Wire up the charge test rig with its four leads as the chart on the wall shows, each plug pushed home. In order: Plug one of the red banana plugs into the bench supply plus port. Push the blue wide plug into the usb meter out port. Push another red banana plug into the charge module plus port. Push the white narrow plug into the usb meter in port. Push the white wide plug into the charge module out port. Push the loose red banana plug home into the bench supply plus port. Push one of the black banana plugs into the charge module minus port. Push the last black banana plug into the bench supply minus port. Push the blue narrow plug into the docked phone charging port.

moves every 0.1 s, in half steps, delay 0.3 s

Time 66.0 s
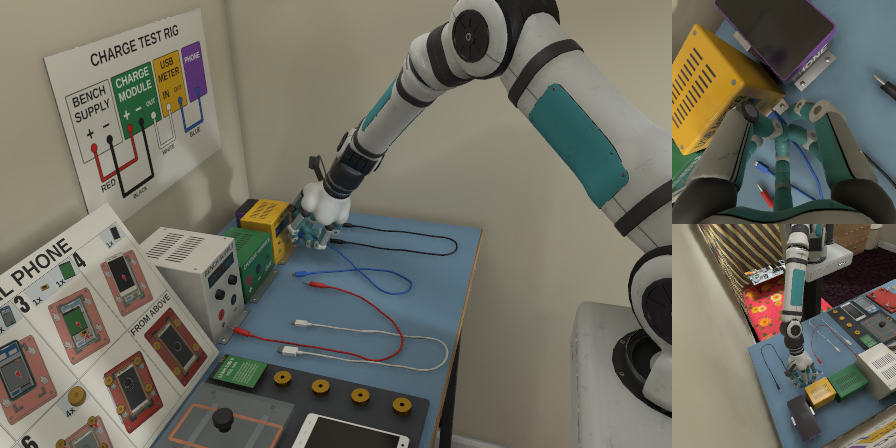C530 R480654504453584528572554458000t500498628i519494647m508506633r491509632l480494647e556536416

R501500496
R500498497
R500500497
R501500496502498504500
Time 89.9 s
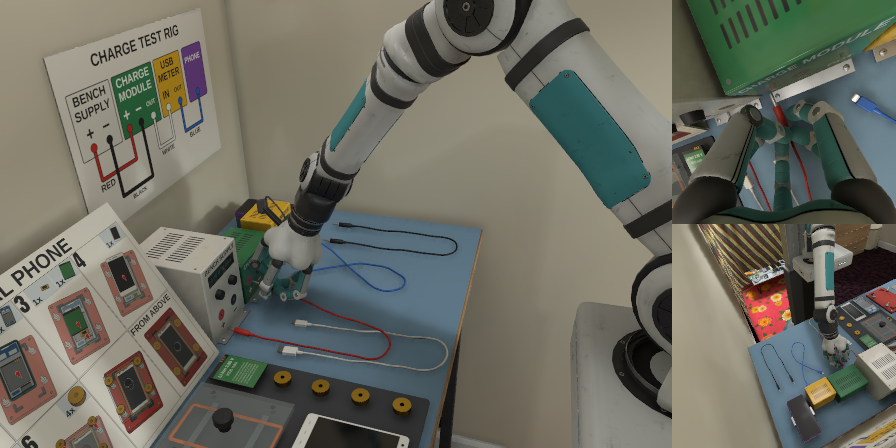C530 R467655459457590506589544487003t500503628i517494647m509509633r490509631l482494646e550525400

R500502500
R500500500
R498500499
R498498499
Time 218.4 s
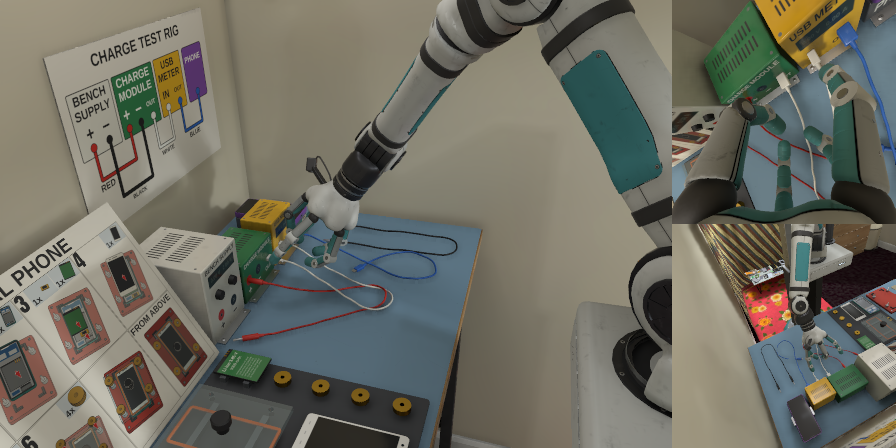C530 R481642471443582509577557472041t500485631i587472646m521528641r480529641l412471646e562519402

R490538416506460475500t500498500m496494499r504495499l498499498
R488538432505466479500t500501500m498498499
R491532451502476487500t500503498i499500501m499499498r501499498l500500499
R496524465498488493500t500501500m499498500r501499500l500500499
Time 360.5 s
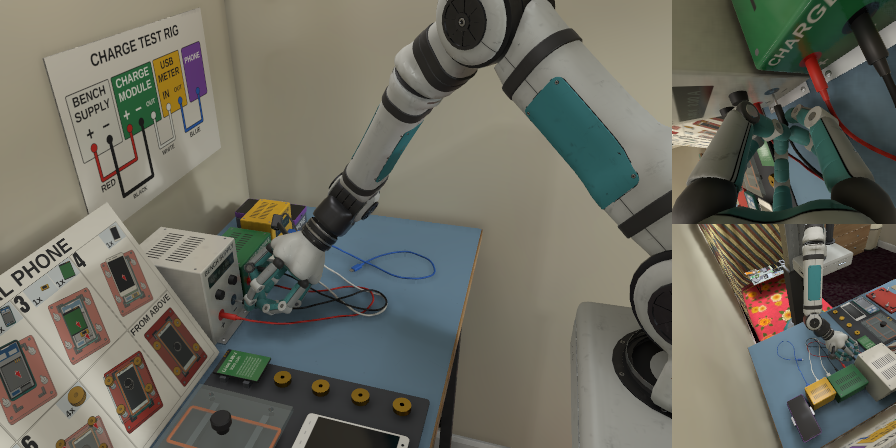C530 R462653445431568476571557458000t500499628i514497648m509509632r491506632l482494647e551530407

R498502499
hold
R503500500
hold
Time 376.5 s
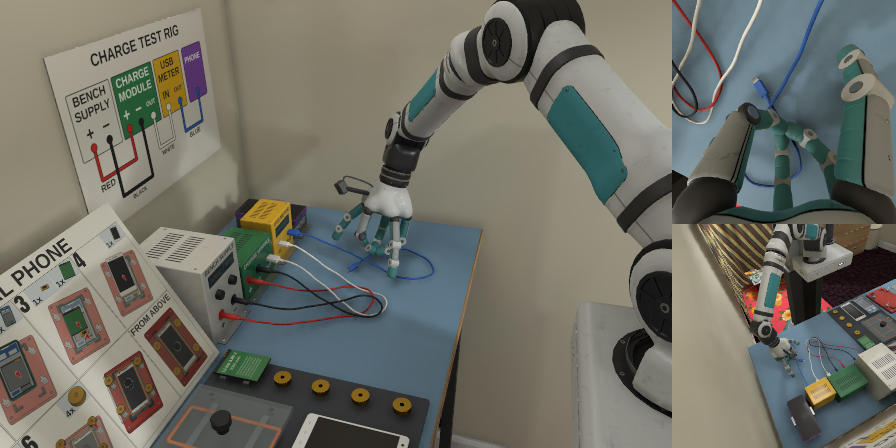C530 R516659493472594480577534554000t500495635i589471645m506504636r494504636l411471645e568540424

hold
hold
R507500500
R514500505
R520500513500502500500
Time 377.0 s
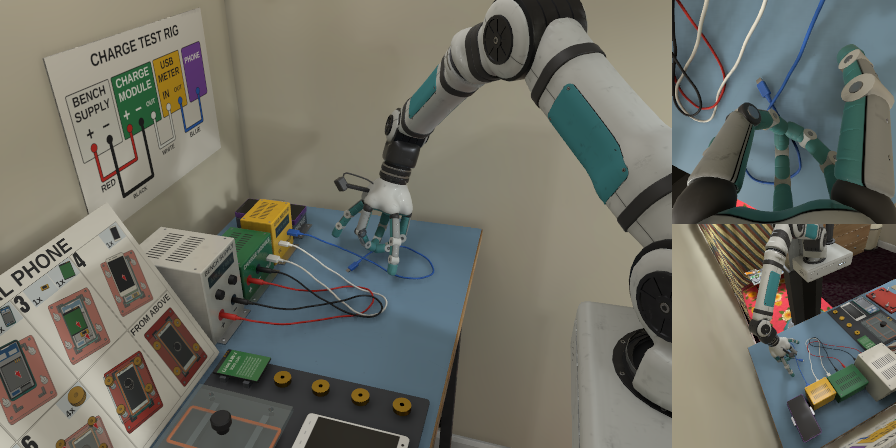C530 R516658493472594480577534554000t500495635i589471645m506504636r494504636l411471645e568539424

R526502519500506500500
R532502524500516500500
R537502525500526500500
R538500526502530501500
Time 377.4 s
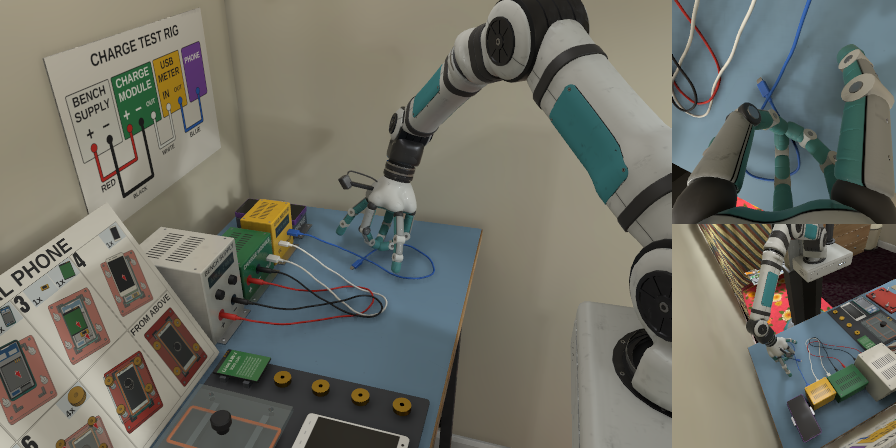C530 R518658495472594480577534553000t500495635i589471645m506504636r494504636l411471645e569540424

R541502525502532501500
R542504521500532500500
R545504516500532500500
R544504511500530500500
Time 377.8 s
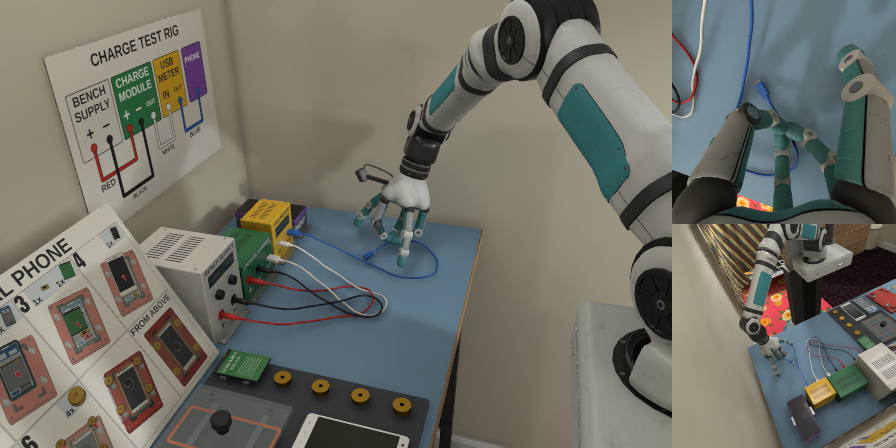C530 R526658501468594486586534538000t500495635i589471645m506504636r494504636l411471645e573540426

R545504503500528500500
R538504499500526500500
R534504498500522500500
R527504497500516500500
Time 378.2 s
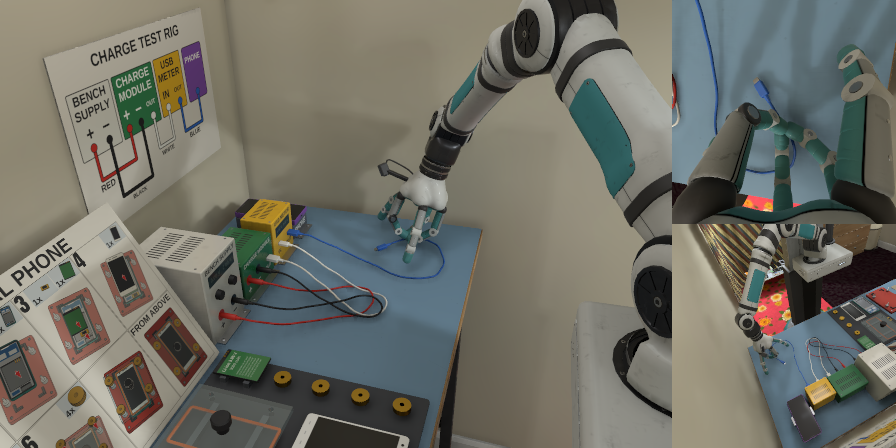C530 R535659505466594493592535516000t500495635i589471645m506504636r494504636l411471645e578539426

R520502497502512501500
R512502497
R505500496500502500500
hold
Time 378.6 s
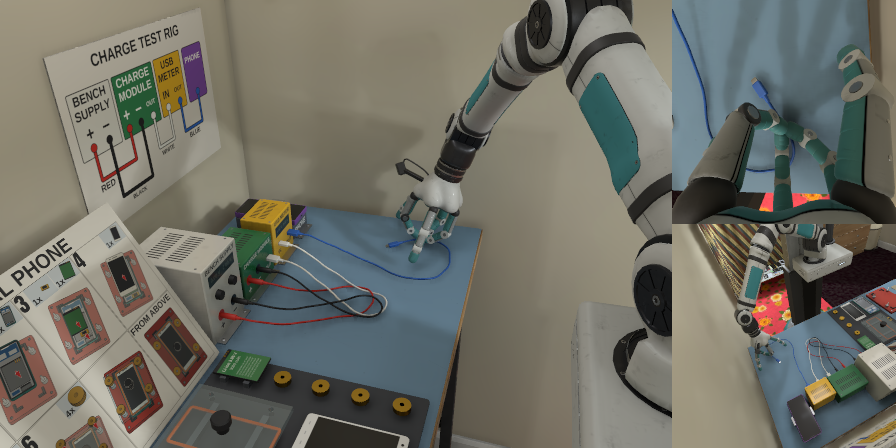C530 R541660506465594499594535502000t500495635i589471645m506504636r494504636l411471645e581536425

hold
hold
hold
hold
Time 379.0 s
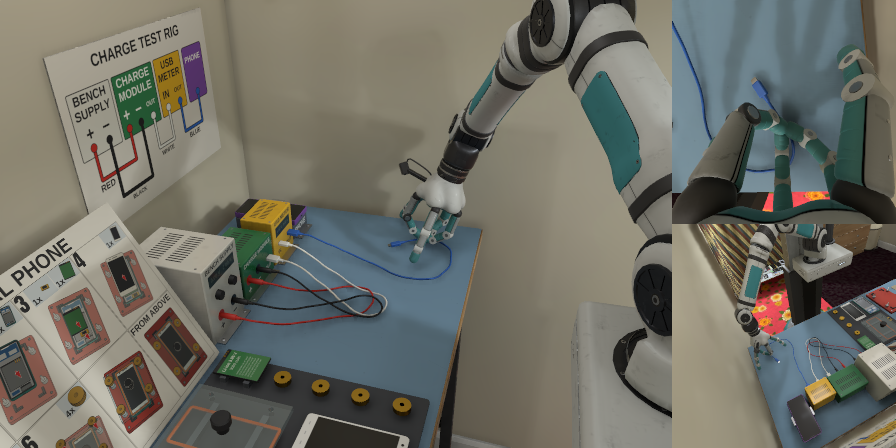C530 R542660506465594500594535500000t500495635i589471645m506504636r494504636l411471645e582536425

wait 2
R502506497t500510490i501499499m491493491r509492491l498499499
R502512497t500500494i510496495m497500494r503500494l490497494
R502510497t500489497i517494490m505511499r495512499l483495490
R502504497t500484499i517494489m508516501r493514498l485495490
Ri515495489m507514499r493514499l488496491
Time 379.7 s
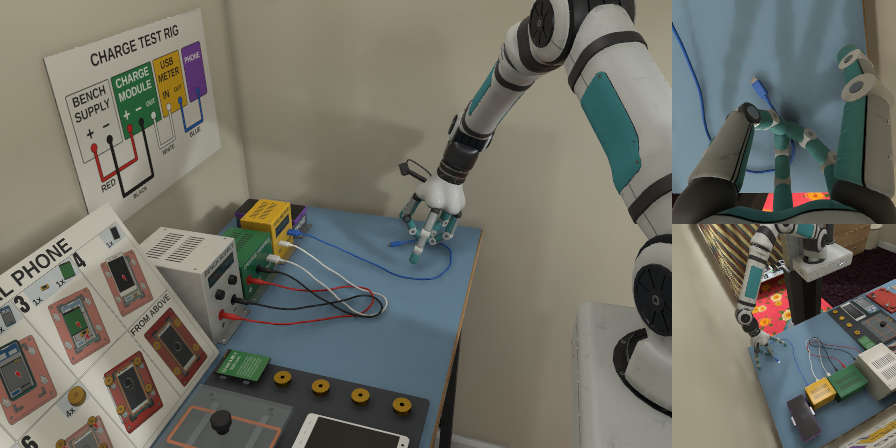C530 R542661505465594500594535500000t500494634i590471645m506504636r494504636l410471645e582536425

Rm504507498r496507499l490497492
R500490497m501502498l494498495
R497480498l496499497
R486474495
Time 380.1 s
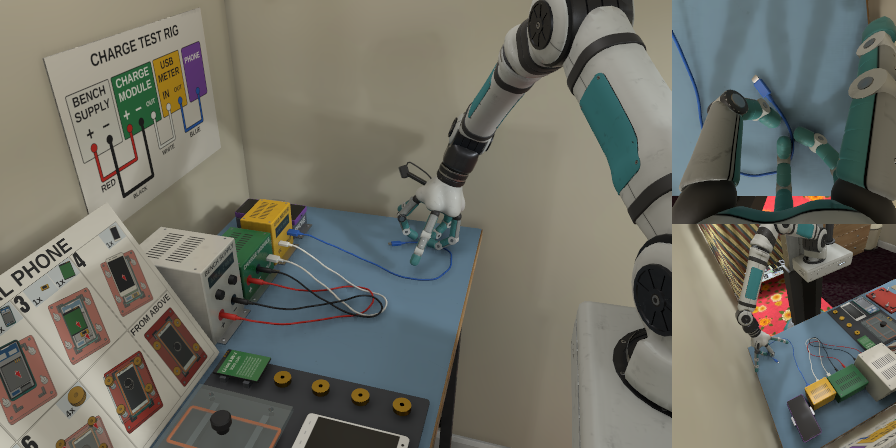C530 R542662505465594500594535500026t500479633i610464632m512517634r488517633l393465634e582537426

R476474495
R465478494500502500500
R459484495
R460490493
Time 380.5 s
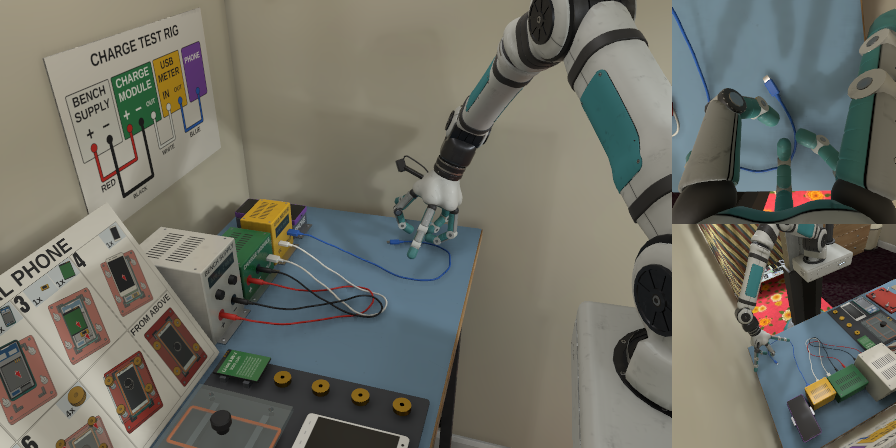C530 R539657505465594500594535500029t500478633i611464631m513518633r487518633l387464629e581535424

R466494495
R481498496
R495500496500502500500
hold
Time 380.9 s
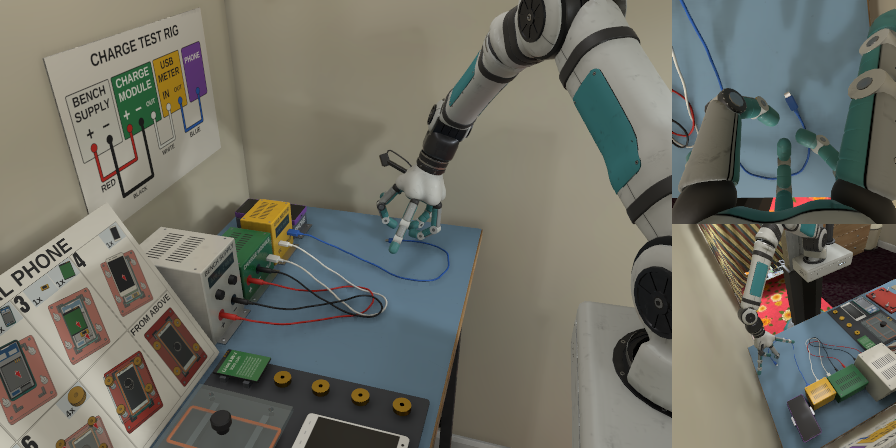C530 R531654505465594500594535499029t500478633i611464631m513518633r487518633l387464629e577533422

hold
hold
hold
hold
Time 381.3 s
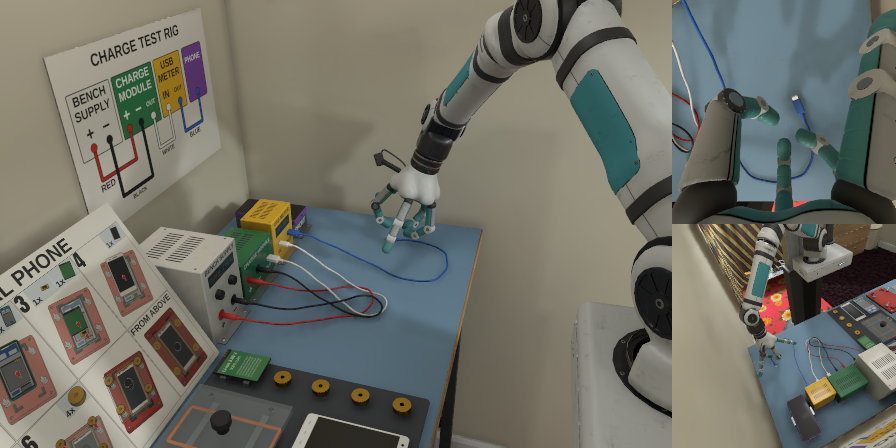C530 R529654505466594500594534498029t500478633i611464631m513518633r487518633l387464629e576533422

R501516506500506500500
R496532515500514500500
R494534518499518502500
R495528516502516501500
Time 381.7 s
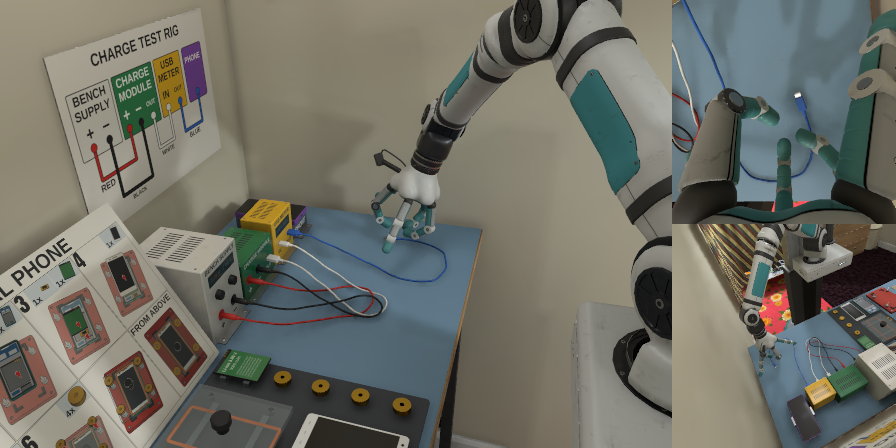C530 R529654505466594501594534498029t500478633i611464631m513518633r487518633l387464629e576533422

R500520510502510501500
R502514501
R502508497500500500500
hold
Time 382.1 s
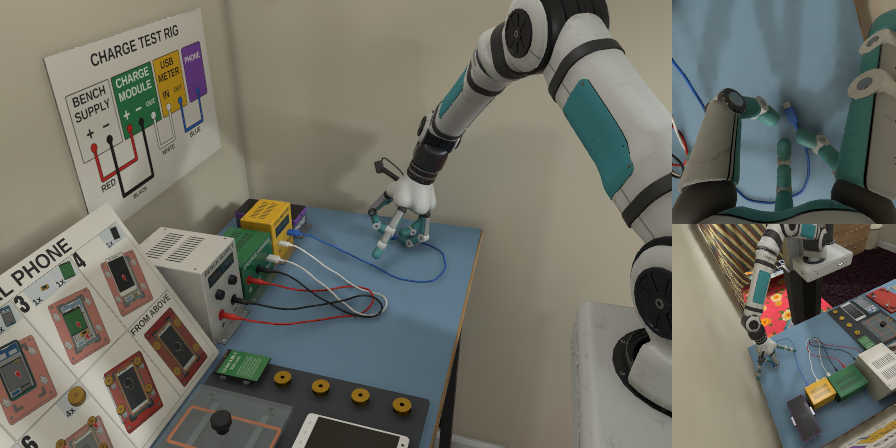C530 R527661509466594505593535487029t500478633i611464631m513518633r487518633l387464629e575538425

hold
hold
R502504497
R502506497m501501502r500499500
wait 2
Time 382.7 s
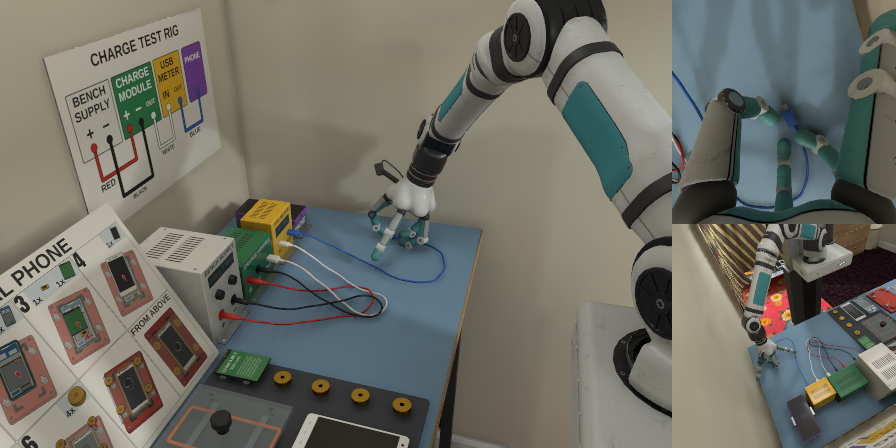C530 R527662510466594505593535486028t500478633i611464631m512517631r487518633l387464629e575540426

R501506496m502501503r501500500
Rm502502503
hold
hold
R502508494m503502503
hold
R501508496m503503504r501501500
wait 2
Rm503504504
hold
Rm504504505
Rr501502500
R501510496t500504500m500499502r502498500
Rt500505500m498497501r503496500
Rt500505500
Rt500505500m498497501r503497500
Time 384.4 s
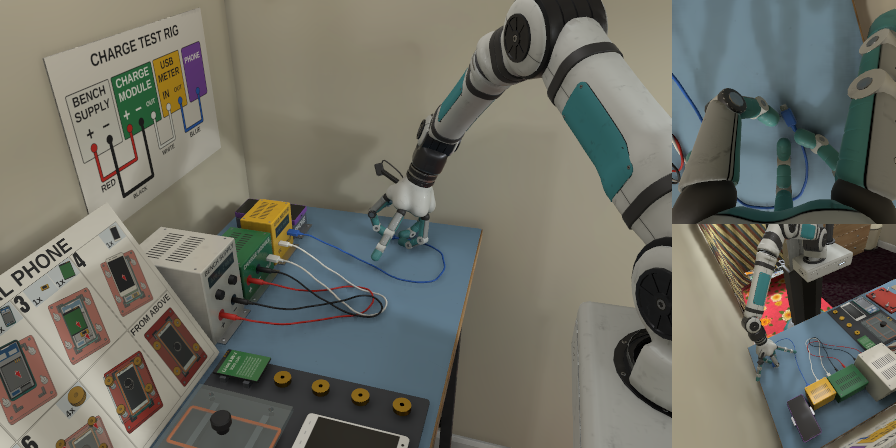C530 R527662510466594505593534486027t500478633i611464631m512517632r487517632l387464629e574540426

Rt500505500m498497501r503497500
Rt500505500m498497501r503497500
Rt500505500m497497501r503497500
Rt500505500m497497501r503497500
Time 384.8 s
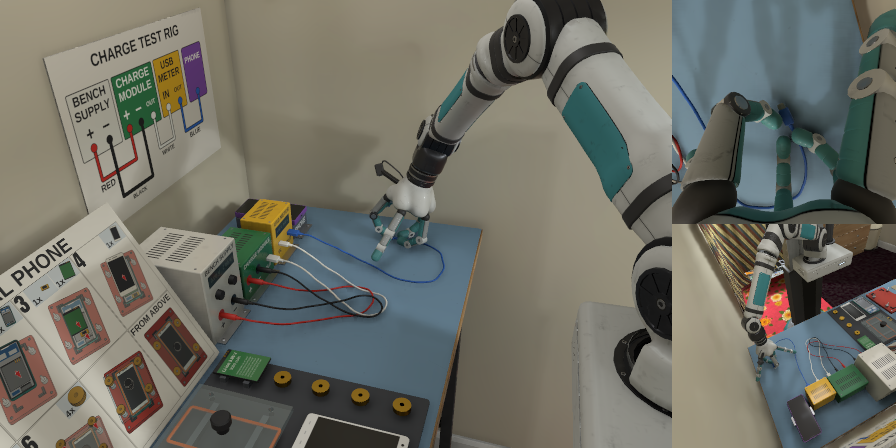C530 R528663510466594505593534486018t500484633i611464631m510514631r489514632l387464629e574540426

Rt500505500m497497501r503497501
R502506494t500505500m497497501r503497501
Rt500505500m497497501r503496500
Rt500505500m497496501r504496500
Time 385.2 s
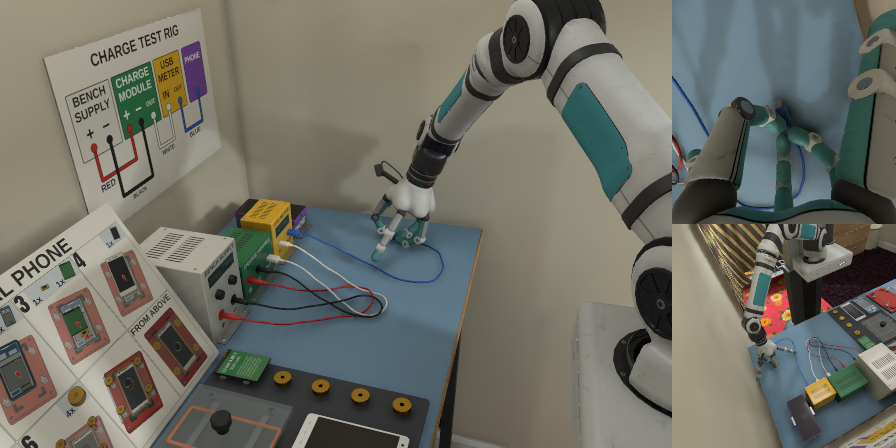C530 R527663510466594505593534486007t500490633i611464631m507509632r492510632l387464629e574540426

Rt500505500m496496502r505495501
Rt500505500m495495501r506494500
Rm495495500r506493498
Rm494495498r507494496
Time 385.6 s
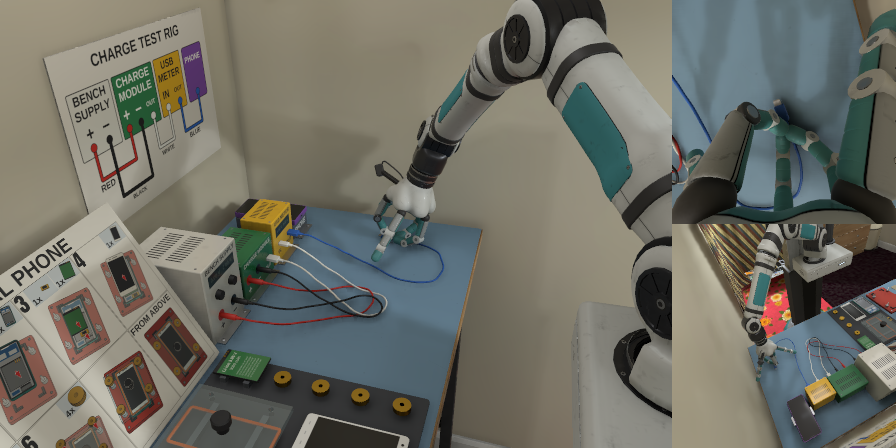C530 R527663510466594505593535486000t500495633i611464631m506507633r493507634l387464629e575540426

Rt500505495m496497497r506496495
Rt500509492i499500501m494494494r508493493l503500502
Rt500512488i496502504m492491491r510490489l506501505
Rt500513488i493502506m491491491r510490489l506502505
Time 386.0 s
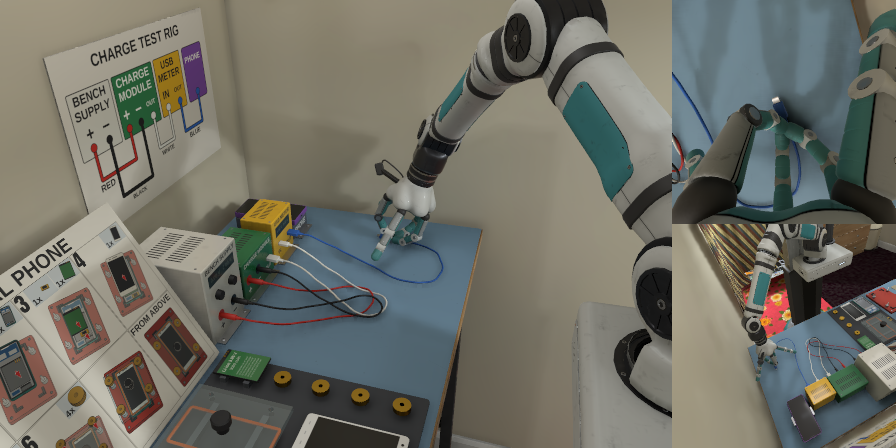C530 R527662510466594505593535486000t500495636i611464631m505505636r494505638l387464629e575540426

R502510494t500513489i492503506l506502505
R502510494i493502505r510490490l506502505
R502512494i495502503l506502505
Ri494502504l506502504
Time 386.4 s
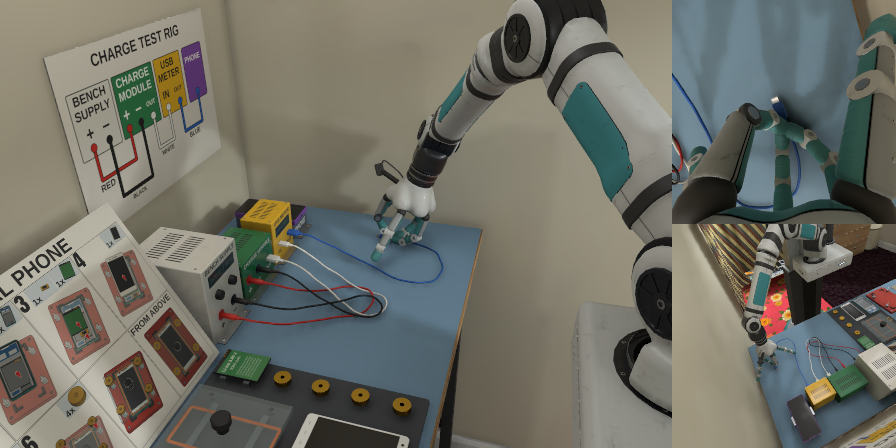C530 R527662510466594505593535486000t500495635i608465634m506504635r494504637l392465633e575540426

Ri493502504l506502504
Ri493502504
Ri494502503l505502503
Ri495502503
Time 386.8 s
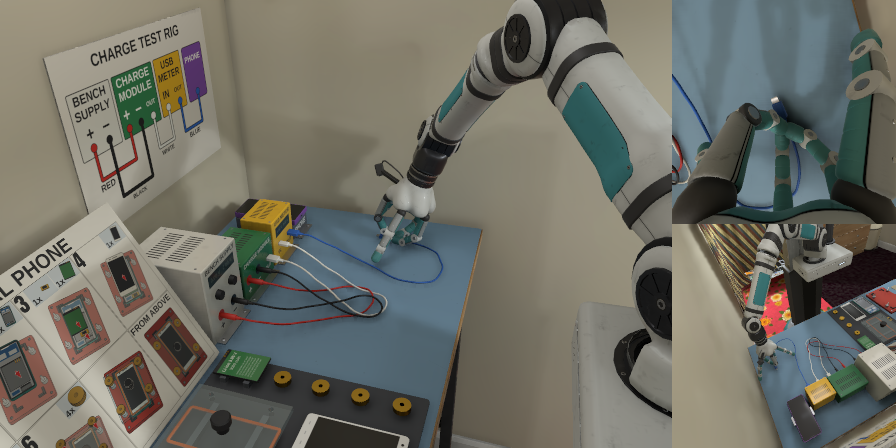C530 R527662510466594505593535486000t500495635i600468639m506504635r494504636l399467639e575540426

Ri495502502
Rl503501501
Rl503501501
Rl503501501
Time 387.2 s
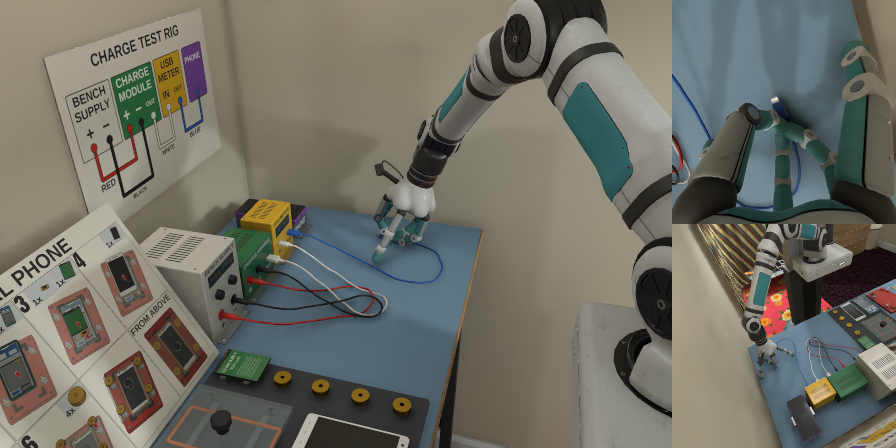C530 R527662510466594505593535486000t500495635i592470644m506504635r494504636l405469642e575540426

Rl503501502
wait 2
R502500497500500500500l501500500
Rl500500499
hold
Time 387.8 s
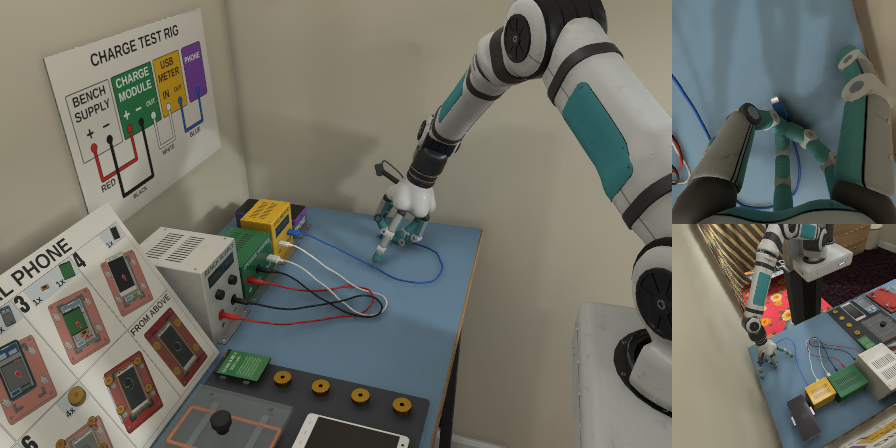C530 R527662510466594505593535486000t500495635i589471645m506504635r494504636l410471645e575540426

Rl501500500
Rl500500501
R502506494t500509491i504498498m493495493r507493492l497499499
R502510494t500497495i514495492m500504496r501503495l487496492
